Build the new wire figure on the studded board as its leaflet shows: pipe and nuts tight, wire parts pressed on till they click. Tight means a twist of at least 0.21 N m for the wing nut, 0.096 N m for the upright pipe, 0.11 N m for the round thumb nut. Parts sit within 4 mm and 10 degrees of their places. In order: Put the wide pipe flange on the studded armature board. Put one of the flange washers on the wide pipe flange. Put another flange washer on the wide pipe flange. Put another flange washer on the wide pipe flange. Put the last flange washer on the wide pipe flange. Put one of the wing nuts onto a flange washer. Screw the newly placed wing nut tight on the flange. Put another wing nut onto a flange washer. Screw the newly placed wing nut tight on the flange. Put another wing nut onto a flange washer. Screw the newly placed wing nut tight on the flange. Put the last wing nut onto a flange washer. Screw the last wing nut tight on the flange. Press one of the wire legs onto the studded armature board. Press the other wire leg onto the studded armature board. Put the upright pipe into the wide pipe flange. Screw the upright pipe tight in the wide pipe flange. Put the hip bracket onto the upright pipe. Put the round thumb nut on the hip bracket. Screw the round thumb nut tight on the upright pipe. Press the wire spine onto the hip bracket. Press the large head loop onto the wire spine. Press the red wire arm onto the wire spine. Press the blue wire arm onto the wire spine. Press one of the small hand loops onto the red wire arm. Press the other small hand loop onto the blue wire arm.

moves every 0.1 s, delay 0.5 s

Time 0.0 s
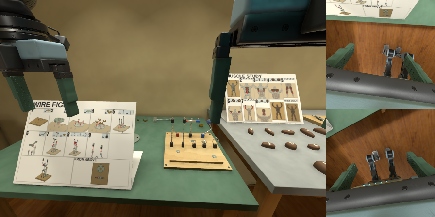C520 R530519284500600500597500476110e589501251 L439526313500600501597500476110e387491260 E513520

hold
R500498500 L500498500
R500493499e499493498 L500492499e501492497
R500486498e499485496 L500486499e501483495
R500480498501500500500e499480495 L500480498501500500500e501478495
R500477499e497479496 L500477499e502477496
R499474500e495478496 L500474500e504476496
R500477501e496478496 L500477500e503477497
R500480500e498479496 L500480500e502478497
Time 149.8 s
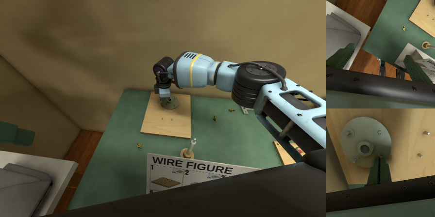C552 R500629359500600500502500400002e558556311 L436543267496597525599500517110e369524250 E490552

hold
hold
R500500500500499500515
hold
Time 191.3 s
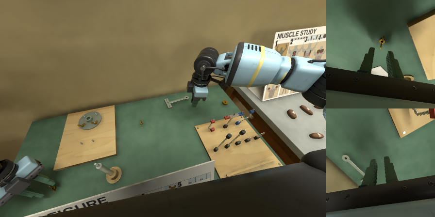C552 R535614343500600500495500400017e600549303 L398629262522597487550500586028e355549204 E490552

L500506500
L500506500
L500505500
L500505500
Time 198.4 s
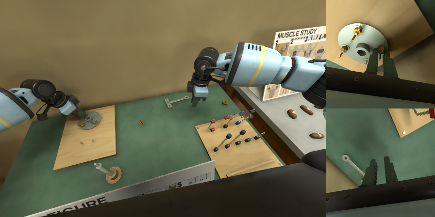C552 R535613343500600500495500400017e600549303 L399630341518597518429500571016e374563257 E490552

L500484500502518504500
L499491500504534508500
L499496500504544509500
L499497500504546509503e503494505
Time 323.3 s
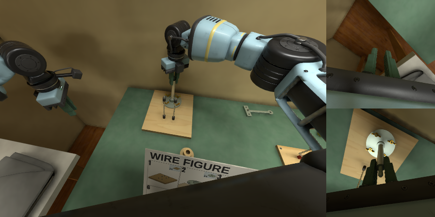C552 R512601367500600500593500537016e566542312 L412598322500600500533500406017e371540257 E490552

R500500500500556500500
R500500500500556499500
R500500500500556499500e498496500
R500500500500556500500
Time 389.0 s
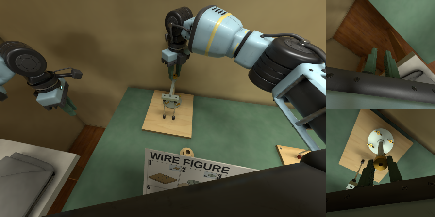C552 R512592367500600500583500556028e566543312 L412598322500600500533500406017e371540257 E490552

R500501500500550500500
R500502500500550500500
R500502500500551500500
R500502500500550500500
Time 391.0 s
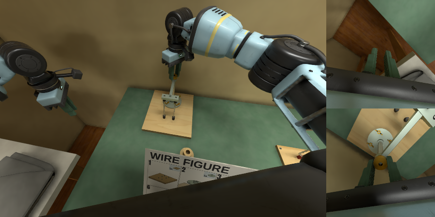C552 R512593367500600500422500437027e566543312 L412598322500600500533500406017e371540257 E490552

R500500500500452500500
R500499500500450500500
R500499500500450500500
R500500500500450500500
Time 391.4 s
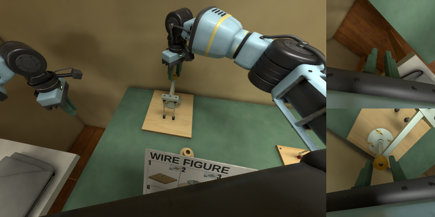C552 R512593367500600500425500434037e566543312 L412598322500600500533500406017e371540257 E490552

R500500500500450500500
R500500500500450501500
R500500500500450501500
R500500500500450500500
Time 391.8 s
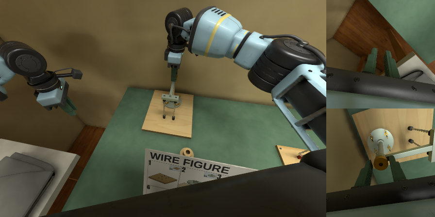C552 R513593367500600500487500401037e566543312 L412598322500600500533500406017e371540257 E490552

R500500500500450500500
R500499500500450500500
R500499500500450500500
R500500500500450500500
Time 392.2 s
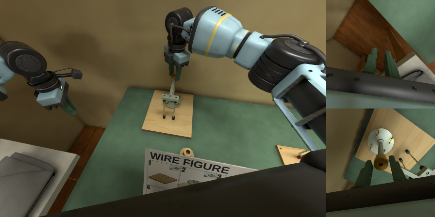C552 R513593367500600500559500419037e566543312 L412598322500600500533500406017e371540257 E490552

R500500500500450500500
R500500500500451500463
R500500500500467500500
R500500500500487500500
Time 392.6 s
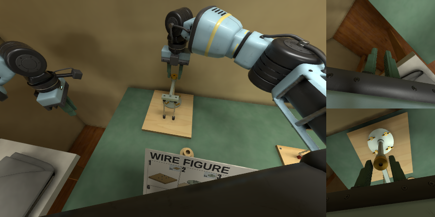C552 R513592367500600500599500483037e566543312 L412598322500600500533500406017e371540257 E490552

hold
R500500500500502500500
R500500500500518500500
R500501500500538500500
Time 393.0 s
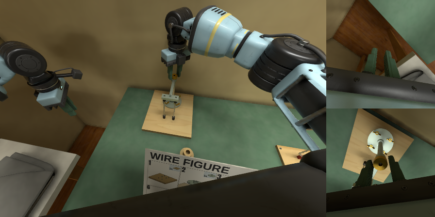C552 R512592367500600500585500553029e566543312 L412598322500600500533500406017e371540257 E490552

R500501500500548500500
R500501500500550500500
R500501500500550500500
R500501500500549500500
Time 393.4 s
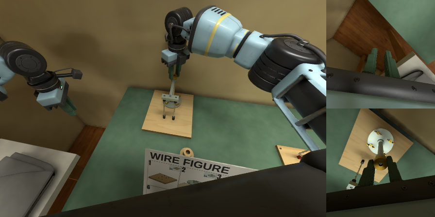C552 R512592367500600500584500554027e566543312 L412598322500600500533500406017e371540257 E490552

R500501500500550500500
R500501500500551500500
R500501500500550500500
R500501500500550500500
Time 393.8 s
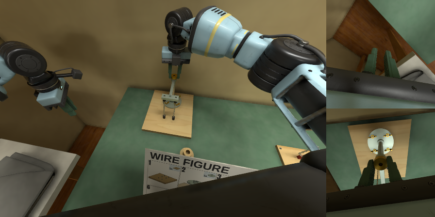C552 R512592367500600500599500484027e566543312 L412598322500600500533500406017e371540257 E490552

R500501500500550500500
R499501500500550500500
R499501500500550500500e500496500
R499501501500550500500
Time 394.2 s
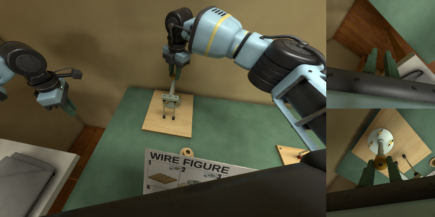C552 R513593367500600500560500420027e566543312 L412598322500600500533500406017e371540257 E490552

R500501501499550500500
R500501501500549500500
R500501501500533500500
R500501501499513500500
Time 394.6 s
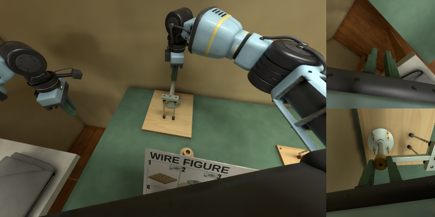C552 R513593367500600500488500401027e566544312 L412598322500600500533500406017e371540257 E490552

hold
hold
R500500500500500500500
hold
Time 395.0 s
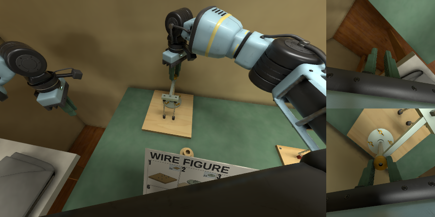C552 R513593367500600500423500436027e566543312 L412598322500600500533500406017e371540257 E490552

hold
hold
R500500501500500500510
hold
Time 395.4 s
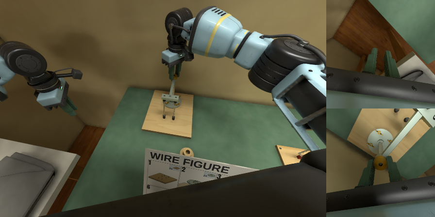C552 R513593367500600500422500438027e566543312 L412598322500600500533500406017e371540257 E490552

hold
hold
R500500500500494500500
R500500500500474500500
R500500500500455500500
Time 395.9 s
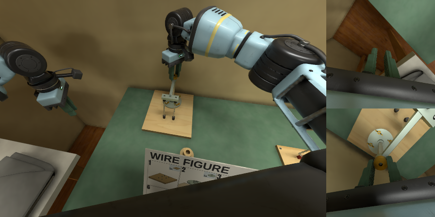C552 R513593367500600500422500438030e566543312 L412598322500600500533500406017e371540257 E490552

R500500500500447500500
R499500500500445500500
R499500500500444501500
R500500500500444501500
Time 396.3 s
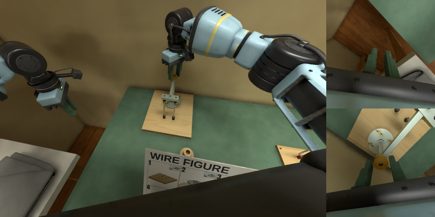C552 R513593367500600500424500435037e566543312 L412598322500600500533500406017e371540257 E490552

R501500500500444500500
R500500500500444500500
R500500500500444500500
R500500500500444500500
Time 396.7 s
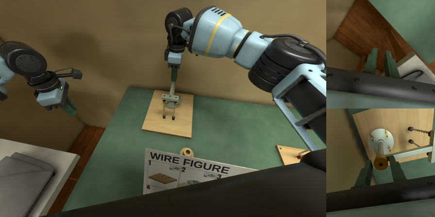C552 R512593367500600500489500401037e566543312 L412598322500600500533500406017e371540257 E490552

R500500500500445500500
R500499500500444500500
R500499500500444500500
R500500500500448500463
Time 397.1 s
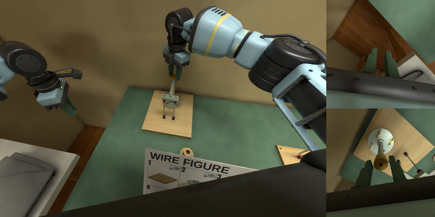C552 R512593367500600500568500427037e566543312 L412598322500600500533500406017e371540257 E490552

R500500500500468500500
R500500500500489500500
hold
R500500500500504500500
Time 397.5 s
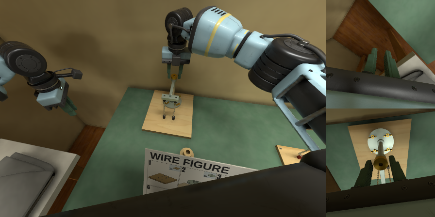C552 R512593367500600500600500504037e566543312 L412598322500600500533500406017e371540257 E490552

R500501500500524500500
R500501500500545500500
R500501500500555500500
R500501500500556500500
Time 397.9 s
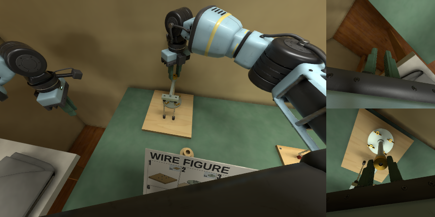C552 R512592367500600500586500551028e566543312 L412598322500600500533500406017e371540257 E490552

R500501500500556500500
R500501500500555500500
R500501500500556500500
R500501500500556500500
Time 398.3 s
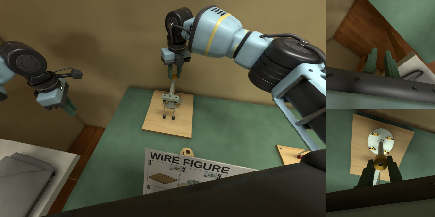C552 R512593367500600500598500518028e566543312 L412598322500600500533500406017e371540257 E490552

R500501500500556500500
R500501500500556500500
R499501500499556500500e500497499
R499501500499556500500
